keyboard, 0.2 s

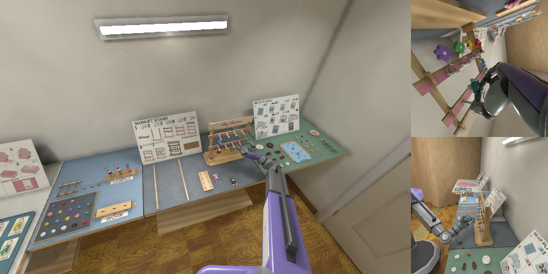R 237 688 719, -28 -53 80, -96 17 -22, 2, tips 17 31 104, 18 63 105, 7 33 70, -8 29 64, -17 31 56. Base. Camera 877, 0 67 74, 100 0 0

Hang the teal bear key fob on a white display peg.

> d2 r6 w10 k7 q2 j7 x2
